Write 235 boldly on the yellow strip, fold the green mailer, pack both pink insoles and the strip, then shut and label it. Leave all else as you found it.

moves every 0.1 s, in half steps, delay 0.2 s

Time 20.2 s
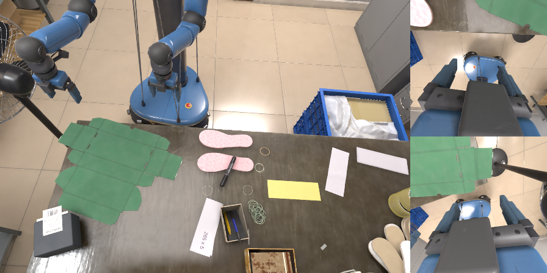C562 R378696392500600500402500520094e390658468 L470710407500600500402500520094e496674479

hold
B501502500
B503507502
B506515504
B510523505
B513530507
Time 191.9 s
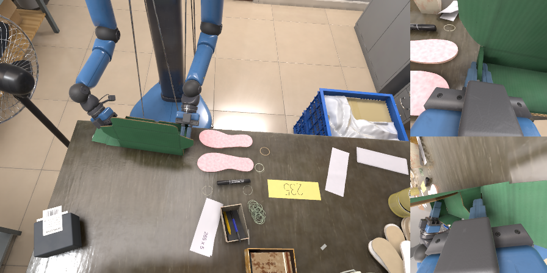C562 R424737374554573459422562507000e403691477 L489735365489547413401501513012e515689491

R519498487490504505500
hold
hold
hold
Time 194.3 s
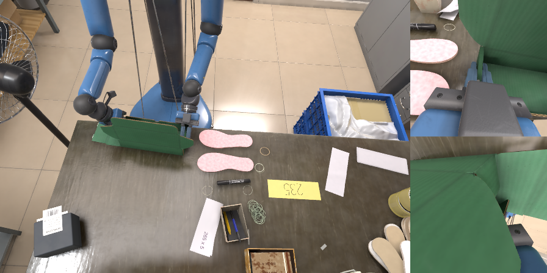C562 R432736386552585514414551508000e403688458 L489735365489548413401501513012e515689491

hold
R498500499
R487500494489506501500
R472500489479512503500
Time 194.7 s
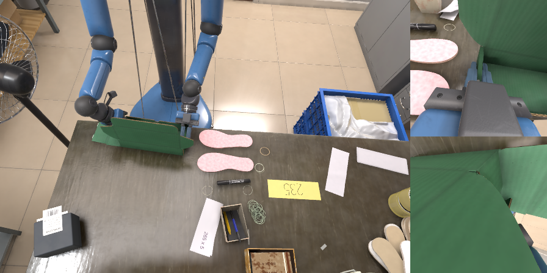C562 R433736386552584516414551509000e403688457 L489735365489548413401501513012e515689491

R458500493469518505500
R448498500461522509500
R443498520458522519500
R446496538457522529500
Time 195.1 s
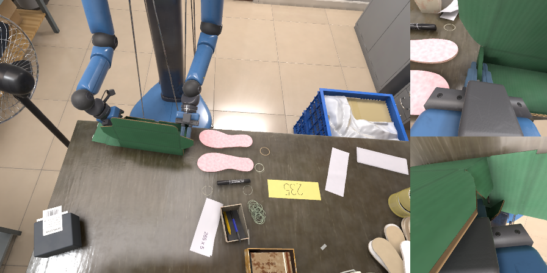C562 R428736385550586499414550509000e402690465 L489735365489548413401501513012e515689491

R455496546456520536500
R465500547456514539500
R473504548458512540500 L504504498498500499500
R477504546458510540500 L504504498499500502500
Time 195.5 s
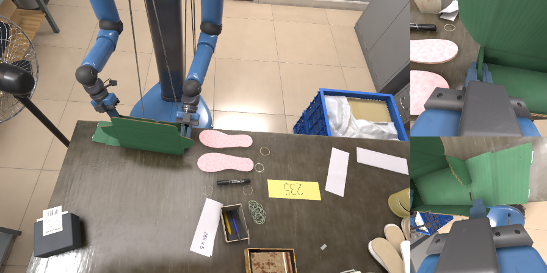C562 R416735392530588463407535509000e404690493 L489735365489547413401501513012e515689491

R481502541460508537500 L507504498499500504500
R485502537466506534500 L506504500499500507500
R492512525475504523500 L503504500501500508500
R497524513485502511500 L503504500501500508500
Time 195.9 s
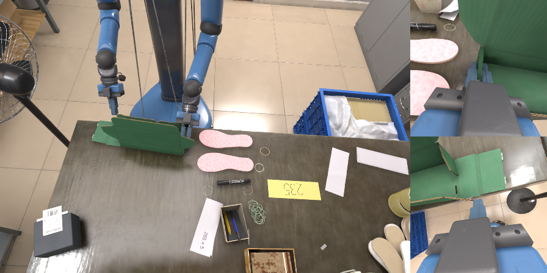C562 R410735402501577436401509509000e397683518 L489735365488547413401499513012e515689492

R499520504495500506500 L504504498501500508500
L503504500499500507500
R500500500500500500500
hold
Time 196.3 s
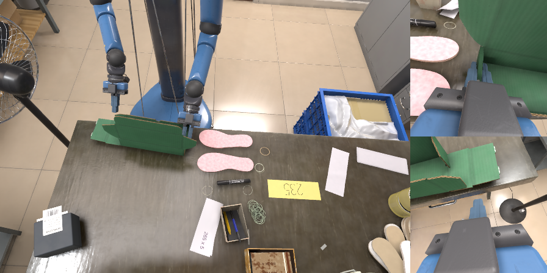C562 R409739406492568427401499510000e389680522 L490735365486548413401493513012e515689492

L500504500
hold
hold
R503500500506500490500
R506500500512498479500 L500504500497500497500
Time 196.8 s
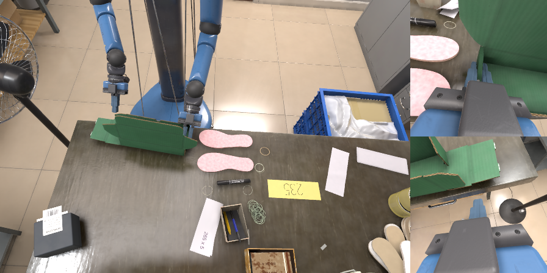C562 R409739406492568427401499510000e389680522 L490735365485548413401492513012e514689492

R510500498517496470500 L497504500497500495500
R514498499523494464500 L497504500498502493500
R515496497525492458500 L497504500498502493500
R518496497526492451500 L497504500498500493500
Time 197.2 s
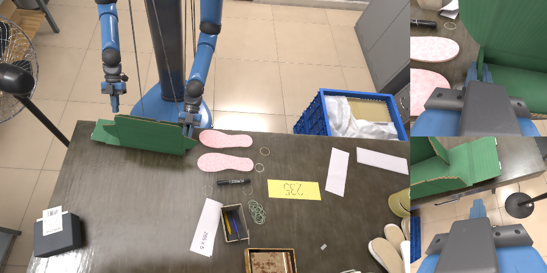C562 R410739406502574433401512510000e396680522 L490735365487547413401495513012e515689492

R519496493526490451500 L497504500498500493500
R518498489522486458500 L497504500
R516502487521484463500 L498504499498500496500
R514504486520484464500 L500504500
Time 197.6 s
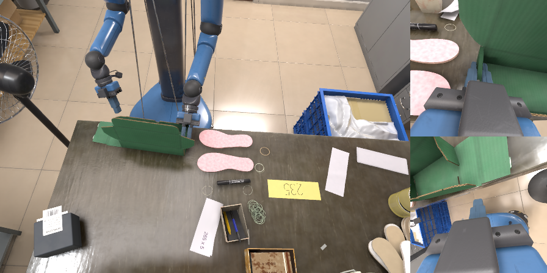C562 R414738405533579449410543509000e409685513 L490735365489548413401500513012e515689491

R511502475516488469500 L500504500497500497500
R506504456508494478500
R507502443505498488500 L503504500
R510500435503498497500
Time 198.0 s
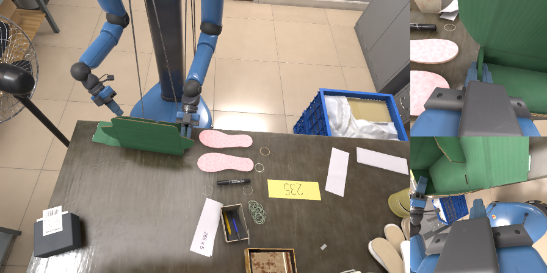C562 R417739401558573464423564507000e409689497 L489735365489548413401501513012e515689491

R515494442508494506500
R522490458517488517500
R526488475525484524500
R527488484526484525500
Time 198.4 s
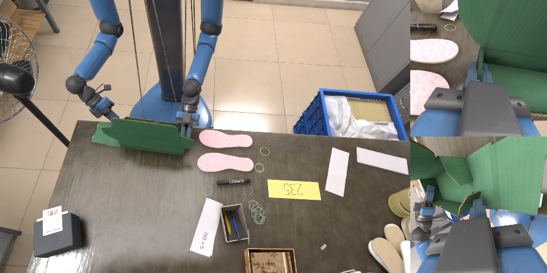C562 R419738388561573469425566507000e404691484 L489735365490548413401501512012e515689491

R530490489530482517500
R538494496532480506500
R541498504531482497500
R541500514527486496500
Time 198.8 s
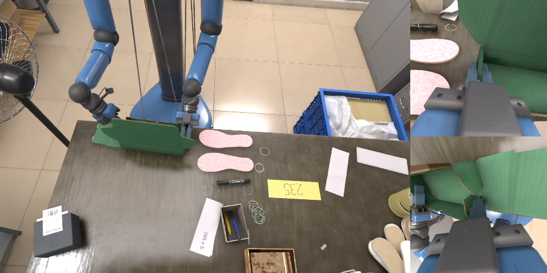C562 R425736384551586492415551509000e402690468 L489735365490548413401501512012e515689491

R531500516518490497500
hold
R503500503501498498500
hold
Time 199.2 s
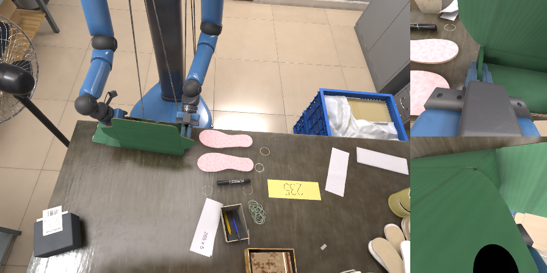C562 R433736386551584515414551509000e403688458 L489735365489548413401501513012e515689491

hold
hold
R482500490492506501500
R466500481480512502500
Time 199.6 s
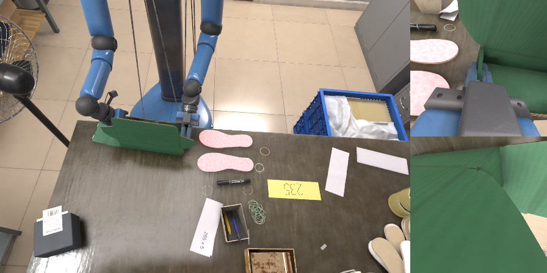C562 R434736387552584516414551509000e403688457 L489735365489548413401501513012e515689491

R459500486473516504500
R457500495469518503500
R453502502470518493500
R452506501472516481500
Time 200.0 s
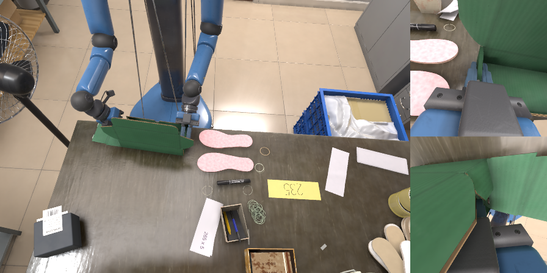C562 R428736384551586501415551509000e402690463 L489735365489548413401501513012e515689491

R458506485477514475500
R466506466482512474500
R482506450486512480500
R501504446486512488500
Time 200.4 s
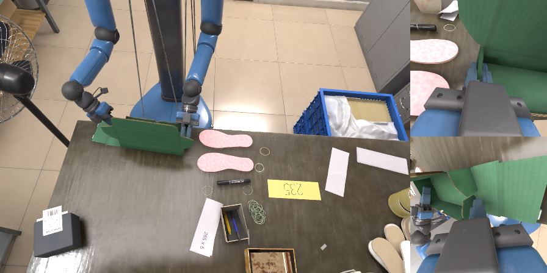C562 R418737383560577477422563507000e402691474 L489735365489547413401501513012e515689491

R530498465486512504500
R553494490488514521500
R558492497490512531500
R552494492494508532500
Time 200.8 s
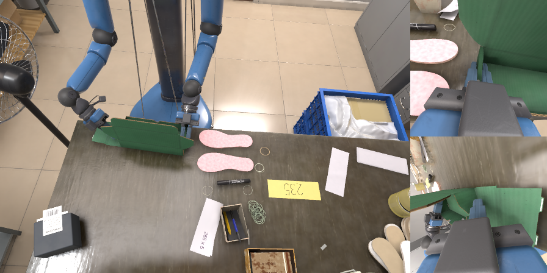C562 R418738373563569464428569507000e401691472 L489735365489548413401501513012e515689491

R542496481492508522500
R533498473489506509500
R518500481
hold
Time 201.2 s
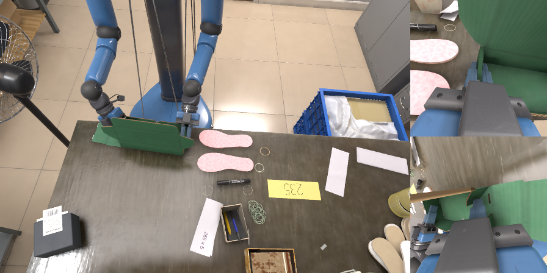C562 R429736371544577454416553509000e403691478 L489735365489548413401501513012e515689491

R500500500500500500500
R500500500
hold
R499500502
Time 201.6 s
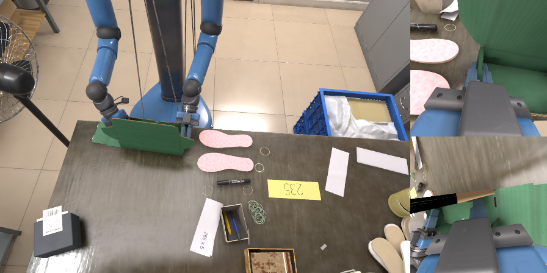C562 R432736369543576452415553508000e403691477 L489735365489548413401501512012e515689491

R486500514505496497500
R468500525509494492500
R450500525507494485500
R438502523504496483500
